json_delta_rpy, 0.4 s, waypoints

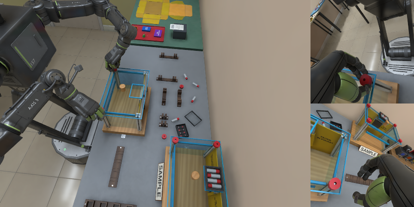R 420 -231 246, -1 1 -100, 94 -33 -1, 33, tips 14 22 124, 23 71 125, 7 71 125, -10 40 66, -22 39 60. L 425 95 213, 0 0 -100, 78 62 0, 18, tips 16 -31 124, 24 -65 125, 5 -63 125, -10 -43 56, -22 -42 50. Base. Camera 701 -570 892, -3 55 -83, 100 9 3

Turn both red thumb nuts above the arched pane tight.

{"right": {"position": {"x": -0.1, "y": -0.1, "z": 0.0}, "thumb": {"thumb_x": -0.3, "thumb_y": -0.4, "thumb_z": 0.0}, "index": {"index_x": 0.0, "index_y": -0.1, "index_z": 0.0}, "middle": {"middle_x": -0.1, "middle_y": 0.4, "middle_z": 0.0}, "ring": {"ring_x": 0.0, "ring_y": 0.1, "ring_z": -0.4}, "little": {"little_x": 0.2, "little_y": 0.0, "little_z": 0.1}}, "left": {"position": {"x": 0.1, "y": 0.1, "z": 0.1}, "rotation": {"roll": 0.0, "pitch": 0.1, "yaw": 0.1}, "grip": 0.20, "thumb": {"thumb_x": -0.8, "thumb_y": 2.2, "thumb_z": 0.0}, "index": {"index_x": 0.1, "index_y": -1.7, "index_z": 0.0}, "middle": {"middle_x": -0.1, "middle_y": -2.0, "middle_z": 0.0}, "ring": {"ring_x": -0.1, "ring_y": -0.2, "ring_z": -0.3}, "little": {"little_x": 0.4, "little_y": 0.0, "little_z": 0.0}}}
